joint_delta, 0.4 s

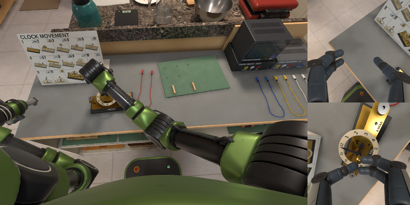R joints -48 33 78 -11 -74 -162, 518 236 128, -3 0 -100, -87 -50 3, 0, tips 0 -9 129, 12 12 131, -12 5 129. L joints 59 3 132 49 -106 91, 388 536 215, 39 38 -84, 70 -71 0, 67, tips 0 43 145, 12 -41 147, -12 -41 147. Torso joints 617. Base. Camera 95 -2 802, 44 -3 -90, -7 -100 0

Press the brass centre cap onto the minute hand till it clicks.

R501494500503509502499t500504497i500493496m500500500 L500500500500500500499t500500500i500500500m500500500 B500500500
